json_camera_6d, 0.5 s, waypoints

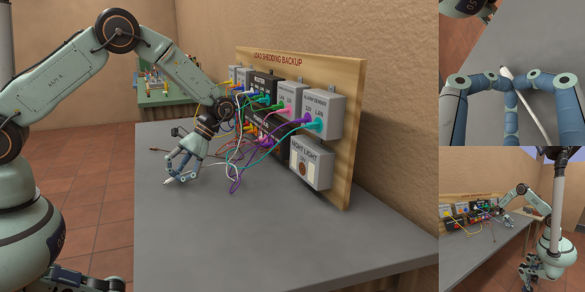R -135 96 898, -55 83 -3, 68 47 56, 4, tips 0 -9 131, 10 4 132, -10 4 132. Base. Camera 424, -4 -93 -35
{"arm": {"position": [-0.135, 0.096, 0.898], "rotation": [-0.485, -0.291, 0.825, 0.680, 0.468, 0.565], "gripper": 0.004, "thumb": [0.000, -0.009, 0.131], "index": [0.010, 0.004, 0.132], "middle": [-0.010, 0.004, 0.132]}, "base": [0.000, 0.000, 0.000]}

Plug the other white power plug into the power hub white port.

{"arm": {"position": [-0.136, 0.084, 0.893], "rotation": [-0.485, -0.290, 0.825, 0.679, 0.469, 0.565], "gripper": 0.000, "thumb": [0.000, -0.007, 0.131], "index": [0.005, 0.003, 0.129], "middle": [-0.006, 0.003, 0.129]}, "base": [0.000, 0.000, 0.000]}
